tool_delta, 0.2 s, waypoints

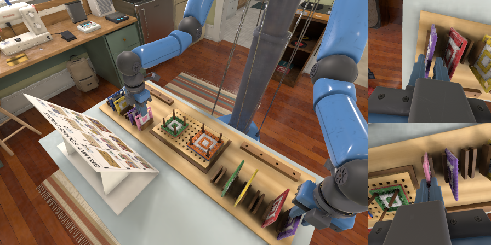R -182 533 506, 0 100 0, -76 -1 64, 6. L 290 513 111, 0 100 0, -77 0 64, 20. Base. Camera 634, -2 77 64, 100 2 0

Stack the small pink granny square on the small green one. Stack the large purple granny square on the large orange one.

R501500501500500500494 L500500500500500500480 B500500500
